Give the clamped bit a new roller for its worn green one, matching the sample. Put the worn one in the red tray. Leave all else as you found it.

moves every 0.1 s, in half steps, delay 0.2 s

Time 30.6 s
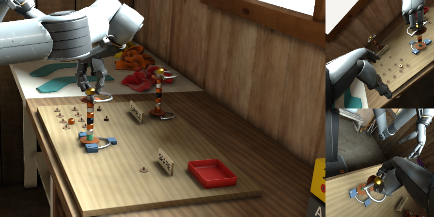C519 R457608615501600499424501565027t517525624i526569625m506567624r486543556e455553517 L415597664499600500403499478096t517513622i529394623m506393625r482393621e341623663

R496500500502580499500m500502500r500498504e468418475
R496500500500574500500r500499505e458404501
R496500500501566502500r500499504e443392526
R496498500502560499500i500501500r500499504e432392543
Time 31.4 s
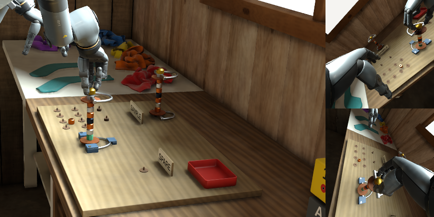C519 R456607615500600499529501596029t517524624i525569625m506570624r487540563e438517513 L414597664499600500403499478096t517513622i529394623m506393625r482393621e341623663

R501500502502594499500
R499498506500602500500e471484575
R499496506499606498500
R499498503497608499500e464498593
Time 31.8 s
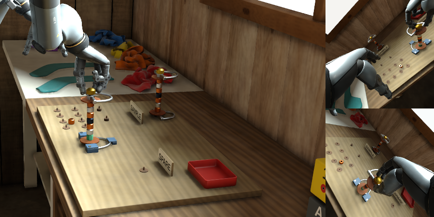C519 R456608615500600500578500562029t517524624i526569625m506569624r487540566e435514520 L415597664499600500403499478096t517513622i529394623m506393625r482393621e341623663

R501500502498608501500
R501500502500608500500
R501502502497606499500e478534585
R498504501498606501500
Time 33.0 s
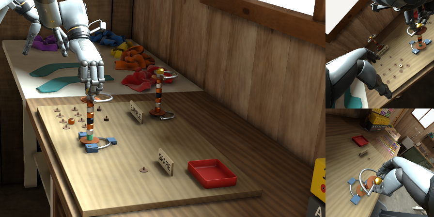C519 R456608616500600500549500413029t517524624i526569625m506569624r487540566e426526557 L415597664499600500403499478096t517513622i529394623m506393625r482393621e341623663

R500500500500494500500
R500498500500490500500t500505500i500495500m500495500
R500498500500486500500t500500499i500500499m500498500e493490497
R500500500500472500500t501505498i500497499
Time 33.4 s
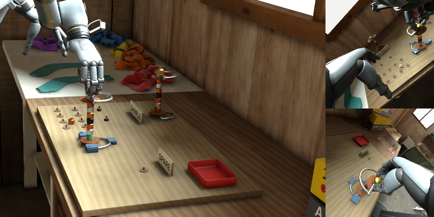C519 R456608616500600500550500414021t517528624i525566625m506565624r487540566e426526557 L415597664499600500403499478096t517513622i529394623m506393625r482393621e341623663

R497500499500454500500t501510497i500495498m500497498r500501498
R497498499502430499500t501512497i500494499m500496498r500500497
R499500498503410501500e508456441
R498498497501398502500t500512497i499493498m500495498r500500497
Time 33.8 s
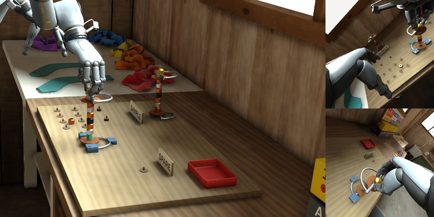C519 R456608616500600500568500426019t517529623i525566624m506564625r487540566e425522554 L415597664499600500403499478096t517513622i529394623m506393625r482393621e341623663

R498500497501396502500r500500497
R498500497501396502500e524478414
R498500497503396501500t501512497r500500497
R498500497503396501500e532504409
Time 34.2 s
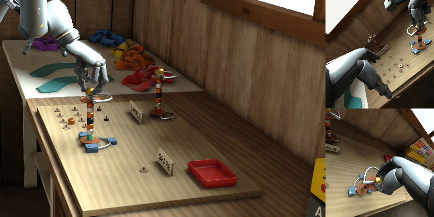C519 R456608616500600500599500490018t517530623i525565624m506564624r487540562e428514539 L415597664499600500403499478096t517513622i529394623m506393625r482393621e341623663

R498500497501396502500
R501500497501402502500r500501498e527516431
R501502497501408502500
R501502497501420502500e489488493
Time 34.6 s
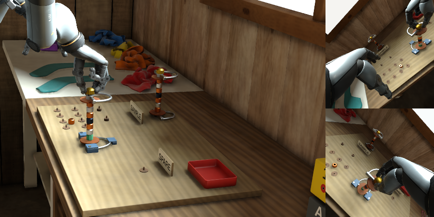C519 R456608615500600499578500563018t517531623i525565624m506565624r487540559e435514521 L415597664499600500403499478096t517513622i529394623m506393625r482393621e341623663

R503500501501436502500t501511497m500494498r500501499e496496500
R501500502501450502500e533536477
R503500501501452502500e561576454
R504500500500448500500e567600453
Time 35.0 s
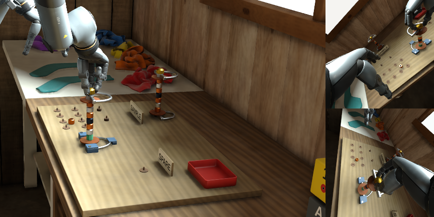C519 R456608615500600499533501594018t516531623i525566624m506565624r487541557e435514516 L415597664499600500403499478096t517513622i529394623m506393625r482393621e341623663

R503500501500438500500e566622463
R503500501500426500500e559636482
R503498501500414500500e542622511
R504500500500404500500
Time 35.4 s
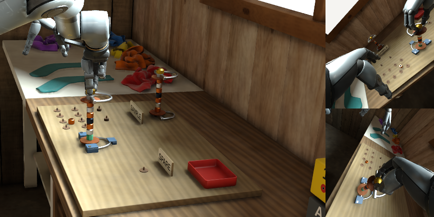C519 R456608615500600499488501599018t516530623i525565624m506564624r487542557e449534507 L415597664499600500403499478096t517513622i529394623m506393625r482393621e341623663

R503500501500398500500
R501498502500396500500e502544593
R501498502500394500500
R499498503500394500500e479512613
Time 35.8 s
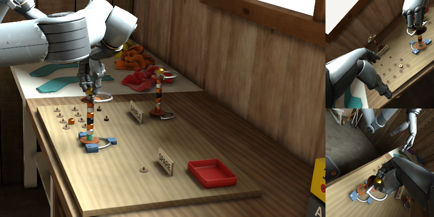C519 R457608615501600500428500569018t516530623i525565624m506564624r487542557e456556515 L415597664499600500403499478096t517513622i529394623m506393625r482393621e341623663

R499498503497406499500e469494605
R499498503499424498500
R499498503499450498500
R500498500499478498500
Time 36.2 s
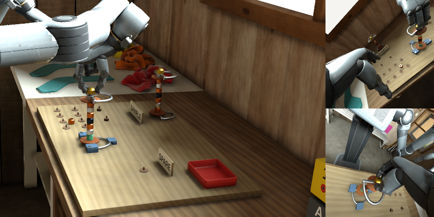C519 R457608615499600501400499500018t516530623i525565624m506564624r487542557e452559537 L415597664499600500403499478096t517513622i529394623m506393625r482393621e341623663

hold
hold
R498498501499500498500
R498498501499502498500t501506498i500497499m500497499
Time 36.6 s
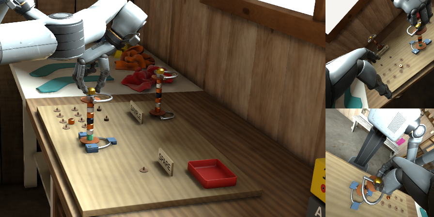C519 R457608615499600501403499478018t516530623i525565624m506564624r487542557e449560543 L415597664499600500403499478096t517513622i529394623m506393625r482393621e341623663

R500498500499506498500t499500500i500499500m500500501
R500498500500516500500t500499500i500501500m500501500
R499496498500532500500t500499500i500502500m500502500
R501496497500556500500t500498500i500502500m500502499e520490442
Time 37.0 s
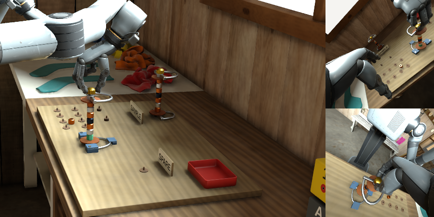C519 R457608615500600500402500480019t516529623i525565624m506565625r487542557e449560543 L415597664499600500403499478096t517513622i529394623m506393625r482393621e341623663

R499496498500584500500t500498500i500503500m500503500
R498496497500602500500m500502500e524476395
R498498497502606499500t500498500i500501500r500500501
R498500497502606499500i500499500r500499503e503456399
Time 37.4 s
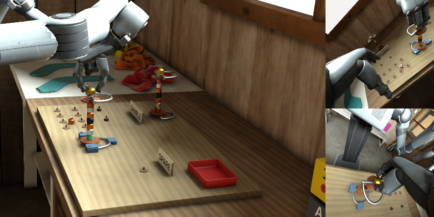C519 R457608616500600500401501511023t516527624i525568624m506567624r487542557e453558531 L415597664499600500403499478096t517513622i529394623m506393625r482393621e341623663

R496500498500606500500t501498500i500499500m500501500r500499505
R497498499501602502500r500499505e480430430
R496500500502590499500i500501500r500499506e471416461
R496500500502582499500r500499505e457396492
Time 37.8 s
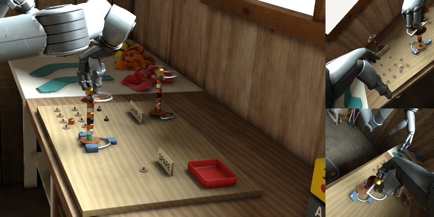C519 R457607615501600498446502584027t516525624i525568624m506568624r487541560e454549511 L415597664499600500403499478096t517513622i529394623m506393625r482393621e341623663

R496500500502572499500e442382520
R498498501502562499500e435390536
R497498499500558500500
R499500498498560501500
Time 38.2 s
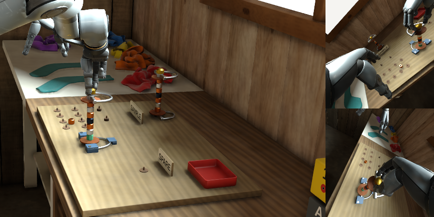C519 R456608615500600499505501600028t517524624i526569624m506569624r487540566e446528508 L415597664499600500403499478096t517513622i529394623m506393625r482393621e341623663

R502502499500572500500
R503500501500582500500e492490529
R501498502502592499500
R498498504501600497500e473482569
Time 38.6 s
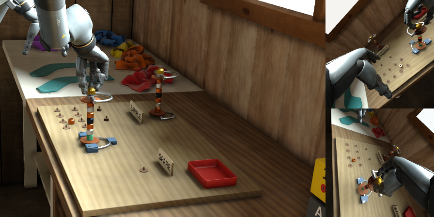C519 R456608615500600499550501587029t517524624i526569624m506570624r487540566e438517514 L415597664499600500403499478096t517513622i529394623m506393625r482393621e341623663

R498500504499606498500
R500498504498608501500e463494594
R502500503498608501500
R501500502499608498500
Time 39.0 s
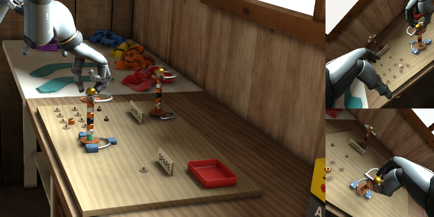C519 R456607615500600500591500541029t517524624i526570624m506569624r487540566e433514527 L415597664499600500403499478096t517513622i529394623m506393625r482393621e341623663

R500502500497608499500e476532586
R499504503498606501500
R498504504498594501500
R498504501498576501500
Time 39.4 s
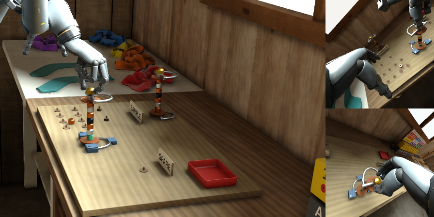C519 R457607615501600501589500454029t517524624i526570624m506569624r487540566e427517546 L415597664499600500403499478096t517513622i529394623m506393625r482393621e341623663

R499504498498548501500
hold
hold
hold
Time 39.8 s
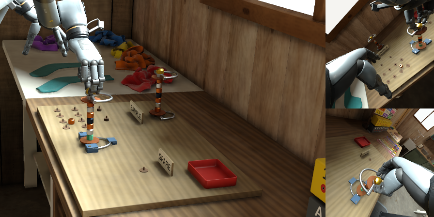C519 R456608616500600500552500415029t517524624i526570624m506569624r487540566e426526556 L415597664499600500403499478096t517513622i529394623m506393625r482393621e341623663

Rt500501500
R501498502502498499500t500505500i500496500m500495500
R501498502502494499500
R500500500501490502500t500505500i500496500m500495500e495490496
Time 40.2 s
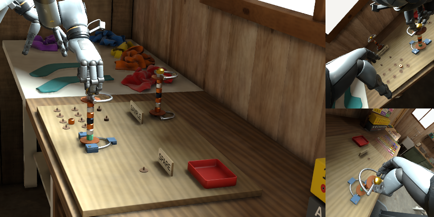C519 R456608616500600500549500413029t517524624i526570624m506569624r487540566e426526557 L415597664499600500403499478096t517513622i529394623m506393625r482393621e341623663

R499500498501484502500t500504500i500496500m500501500
R499500498500470500500t500500499i500499500m500499500
R499500498500450500500t500505499i500498500m500497499r500500499
R499500498500424500500t500510497i500496498m500494498r500500497
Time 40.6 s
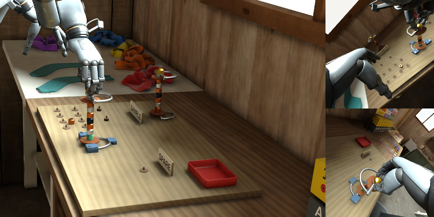C519 R456608616500600501554501416021t517529624i525566625m506565625r487540566e425524556 L415597664499600500403499478096t517513622i529394623m506393625r482393621e341623663

R498500497500406500500t500509498e508458438
R498500497501398502500t500510497i500495498r500500497
R496500498501396502500t501511497r500500497
R498500497503396501500i500494499m500495498e526480413
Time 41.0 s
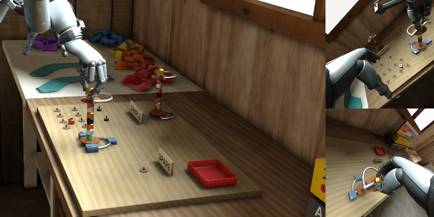C519 R456608616500600500590500456019t517530623i525565624m506564624r487540564e427518546 L415597664499600500403499478096t517513622i529394623m506393625r482393621e341623663

R498500497503396501500r500500497
R498500497501396502500e533506410
R499500498501396502500r500501497
R501500497501402502500e524518433
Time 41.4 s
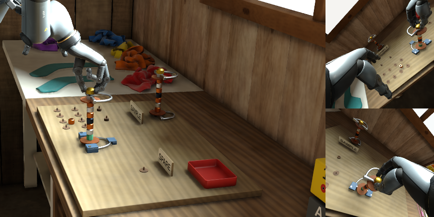C519 R456608615500600500595500532018t518531623i525566624m506564624r487540561e433514528 L415597664499600500403499478096t517513622i529394623m506393625r482393621e341623663

R501502497502410503500e504504462
R502500499501422502500t500510497r500501499
R501500502503438501500e510512489
R501500502502446499500e542552469
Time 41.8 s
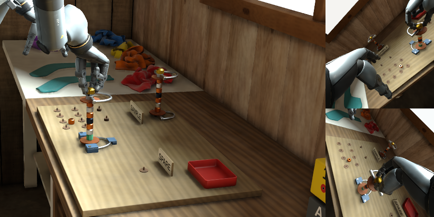C519 R456608615500600499549501587018t517531623i525566624m506565624r487541558e437516515 L415597664499600500403499478096t517513622i529394623m506393625r482393621e341623663

R503500501500448500500r500501499e562584456
R504500500500440500500e567612460
R503500501500428500500e562630475
R503500501500420500500e551632499
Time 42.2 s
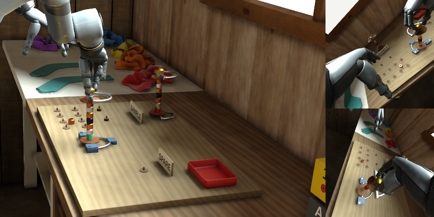C519 R456608615500600500507500600018t516530623i525565624m506564624r487542557e444525509 L415597664499600500403499478096t517513622i529394623m506393625r482393621e341623663

R504500500500410500500
R503500501500400500500
R501498502500394500500
R501498502500392500500
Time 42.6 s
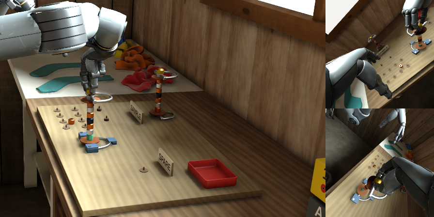C519 R457608615500600500451500587018t517530623i525565624m506564624r486543556e455550509 L415597664499600500403499478096t517513622i529394623m506393625r482393621e341623663

R502498503499394498500e483518612
R499498503499398498500e473494614
R499498503499414498500
R499498503499436498500
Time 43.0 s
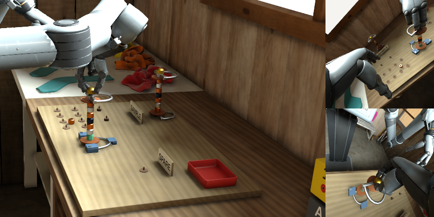C519 R457608615500600501404499527018t517530623i525565624m506564624r486543556e454560528 L415597664499600500403499478096t517513622i529394623m506393625r482393621e341623663

R500498500498464497500
hold
R500498500498498497500
hold
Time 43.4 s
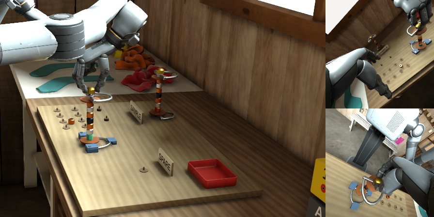C519 R457608615499600501402499479018t517530623i525565624m506564624r486543556e449560542 L415597664499600500403499478096t517513622i529394623m506393625r482393621e341623663

Rt501508498i500496499m500496499
R500498500499504498500t500503500i500499500m500499500
R500498500500510500500t500499500i500501500m500501500
R500498500500524500500t500499500i500501500m500501500
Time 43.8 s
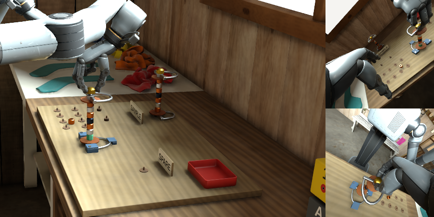C519 R457608615500600500402500478018t517530623i525565624m506564624r486543556e449560543 L415597664499600500403499478096t517513622i529394623m506393625r482393621e341623663

R500498500500542500500t500498500i500502500m500502500e515492460
R499496498500570500500t500498500i500502500m500503500
R500496496500594500500i500502500e528480405
R500498496500606500500
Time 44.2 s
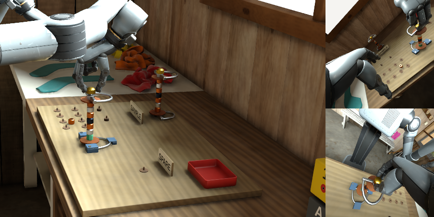C519 R457608616500600500400500496022t517528623i525567625m506566625r486543556e451559539 L415597664499600500403499478096t517513622i529394623m506393625r482393621e341623663

R498498497502608499500r500499502
R496500498502606499500t500499500r500499505e498454402
R496500498500604500500t500498500r500498506
R497500499501596502500r500498506e478426446
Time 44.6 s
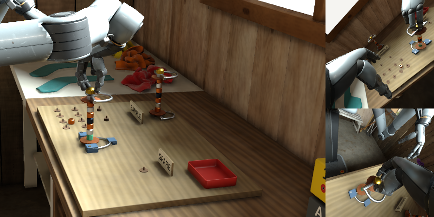C519 R457607615501600499418501557026t517527623i526569625m506568625r486543557e455554517 L415597664499600500403499478096t517513622i529394623m506393625r482393621e341623663

R496500500502586499500r500499505e467408474
R496500500502576499500e451388505
R496498500502568499500r500500502e439384527
R497498499500562500500
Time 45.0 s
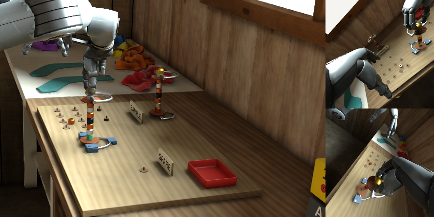C519 R456607615499600499478501598027t517525623i526569625m506569625r487540563e451538506 L415597664499600500403499478096t517513622i529394623m506393625r482393621e341623663

R499500498500560500500r500500501e460444527
R502502499500568500500
R500500500500578500500
R501498502500586500500e489488542
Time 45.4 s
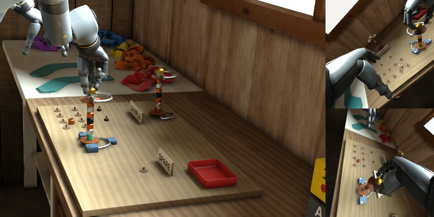C519 R456607615500600499533501594028t517525623i526569625m506569625r487540566e440519511 L414597664499600500403499478096t517513622i529394623m506393625r482393621e341623663

R500498504500596500500
R499498506499604498500e471482582
R499500503499608498500
R501500502499608498500e465500595 L500500500
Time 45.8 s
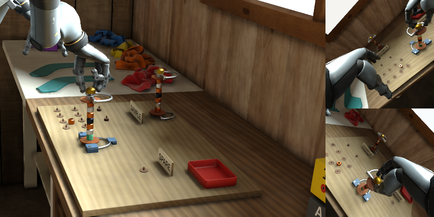C519 R456607615499600500583501556028t517525623i526569625m506569625r487540567e437516520 L415597664499600500403499478096t517513622i529394623m506393625r482393621e341623663

R501500502498608501500
R499500503498608501500e472524591
R499502503498608501500
R499504503497602499500
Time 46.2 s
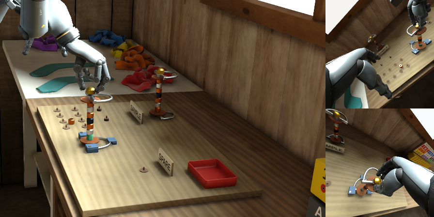C519 R457607616500600501598500480028t517525623i526569625m506569625r487540567e430516539 L415597664499600500403499478096t517513622i529394623m506393625r482393621e341623663

R498506501498584501500
R498504501498558501500
R499502498500530500500
R499500498
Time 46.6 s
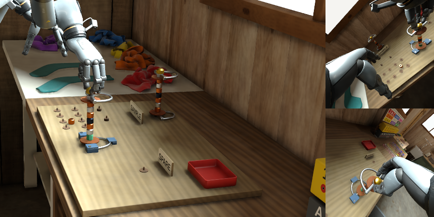C519 R456607616501600501560500420028t517525623i526569625m506569625r487540567e427525554 L415597664499600500403499478096t517513622i529394623m506393625r482393621e341623663

hold
hold
R500500500499496503500t500503500i500496500m500496500
R500500500499494503500t500505500i500495500m500495500
